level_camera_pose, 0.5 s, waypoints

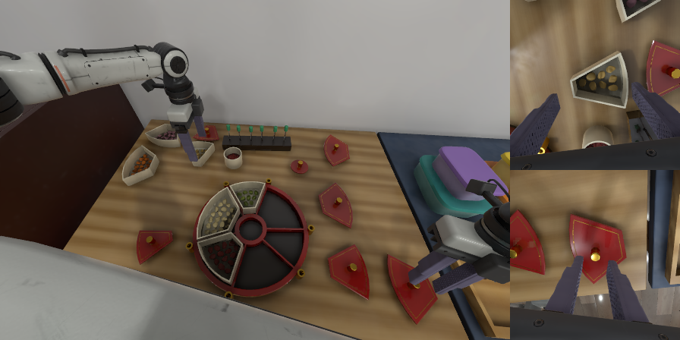R 353 453 69, -7 98 -18, 93 0 -38, 34. L -187 446 459, 1 100 -1, 6 1 100, 104. Base. Head 14 52. Camera 1278, 0 78 62, 100 0 0
R588613267493598482593500462034 L453612365501600499506501600104 B500500500 E500500

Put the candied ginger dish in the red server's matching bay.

L451612367500600500506500600104
